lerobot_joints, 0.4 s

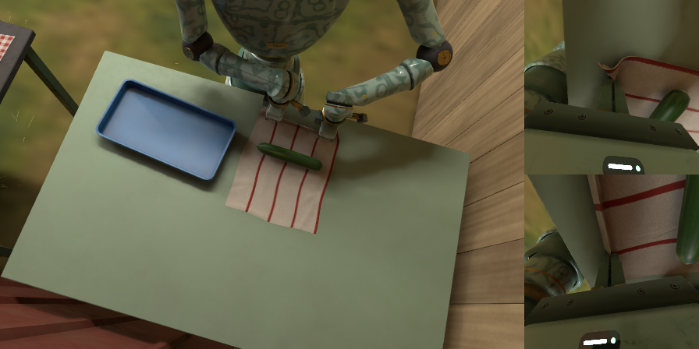R joints 18 2 -55 102 142 137 114, 292 9 16, -1 0 -100, 95 -31 -1, 2. L joints 45 39 -76 110 80 -102 -8, 348 162 15, -1 0 -100, 95 -30 -1, 2. Torso joints 386. Base. Camera 866 -109 1250, -29 6 -95, 1 100 6
{"right_j1.pos": 18.4, "right_j2.pos": 2.1, "right_j3.pos": -55.2, "right_j4.pos": 101.5, "right_j5.pos": 141.6, "right_j6.pos": 137.4, "right_j7.pos": 114.3, "right_grip.pos": 2, "left_j1.pos": 44.8, "left_j2.pos": 39.3, "left_j3.pos": -76.4, "left_j4.pos": 109.8, "left_j5.pos": 79.8, "left_j6.pos": -101.7, "left_j7.pos": -8.2, "left_grip.pos": 2, "t1.pos": 385.7, "forward.pos": 0.0, "left.pos": 0.0, "turn_left.pos": 0.0}

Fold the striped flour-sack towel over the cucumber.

{"right_j1.pos": 30.0, "right_j2.pos": 5.0, "right_j3.pos": -56.4, "right_j4.pos": 104.7, "right_j5.pos": 144.8, "right_j6.pos": 149.8, "right_j7.pos": 110.4, "right_grip.pos": 0, "left_j1.pos": 53.6, "left_j2.pos": 37.0, "left_j3.pos": -75.0, "left_j4.pos": 109.4, "left_j5.pos": 91.5, "left_j6.pos": -109.5, "left_j7.pos": -4.4, "left_grip.pos": 0, "t1.pos": 385.9, "forward.pos": 0.0, "left.pos": 0.1, "turn_left.pos": 0.0}
